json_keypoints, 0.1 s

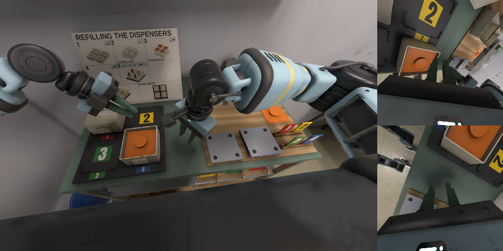R 396 -32 937, 1 22 -98, 76 64 15, 28. L 480 139 992, -1 -59 -80, 26 -78 57, 14. Base. Head -8 55. Camera 185 -9 1301, 57 -8 -82, -14 -99 0
{"right": {"points": [395.2, -58.4, 1054.6, 378.2, -47.6, 933.9, 414.6, -17.0, 941.1]}, "left": {"points": [480.8, 209.8, 1088.5, 484.0, 125.6, 1001.5, 475.2, 151.7, 982.4]}, "base": [0.0, 0.0, 0.000], "head": [-0.138, 0.959]}

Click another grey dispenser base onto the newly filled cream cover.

{"right": {"points": [390.0, -119.0, 1047.9, 377.5, -112.1, 926.4, 404.3, -73.1, 935.4]}, "left": {"points": [456.4, 147.3, 1072.1, 457.9, 65.2, 983.1, 451.5, 92.2, 964.3]}, "base": [0.0, 0.1, 0.000]}
